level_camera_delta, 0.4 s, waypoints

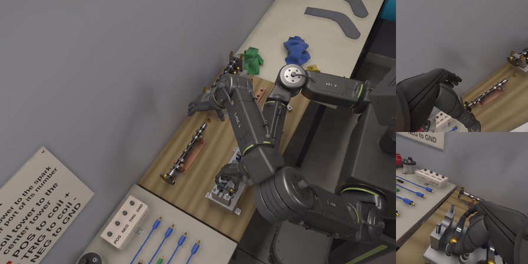R 1 989 411, -21 91 -35, -85 0 52, 39, tips 13 3 105, 13 72 105, 6 37 53, -8 34 48, -18 35 43. L -41 734 553, 0 100 0, 89 0 -46, 81, tips 13 10 103, 18 -89 104, 3 -90 105, -11 -90 102, -24 -88 86. Base. Camera 1108, -8 83 55, 99 10 0

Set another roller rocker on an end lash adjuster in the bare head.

R499508500501501499485t502520499i501481498m500501500r500501499l500500500 L500500500 B500500500
